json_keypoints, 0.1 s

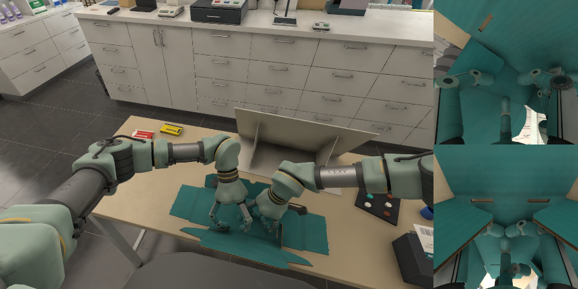R 445 -48 -1, 0 17 -98, -86 50 9, 5, tips 0 -11 128, 7 4 128, -11 6 131. L 378 24 48, -50 -29 -81, 86 -28 -43, 45, tips 0 30 133, 27 -15 132, -26 -15 133. Base. Camera 104 19 669, 68 16 -71, 23 -97 0
{"right": {"points": [445.4, -69.2, 117.2, 455.7, -54.7, -2.2, 434.0, -42.0, 0.2], "thumb": [0.0, -10.9, 127.6], "index": [7.4, 4.0, 127.8], "middle": [-10.9, 6.2, 130.8]}, "left": {"points": [438.3, 58.7, 145.6, 405.6, 15.0, 33.9, 350.0, 33.4, 61.9], "thumb": [0.0, 30.3, 132.9], "index": [26.6, -15.4, 132.4], "middle": [-26.4, -15.1, 132.8]}, "base": [0.0, 0.0, 0.000]}

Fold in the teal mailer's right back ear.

{"right": {"points": [443.9, -69.5, 109.8, 456.4, -57.0, -10.1, 427.9, -40.2, -6.7], "thumb": [0.0, -15.2, 132.3], "index": [12.6, 7.0, 132.5], "middle": [-12.6, 7.2, 132.4]}, "left": {"points": [438.8, 58.7, 145.2, 406.2, 14.9, 33.5, 350.1, 33.4, 61.7], "thumb": [0.0, 30.5, 133.8], "index": [27.2, -15.7, 132.9], "middle": [-26.1, -14.7, 132.8]}, "base": [0.0, 0.1, 0.000]}
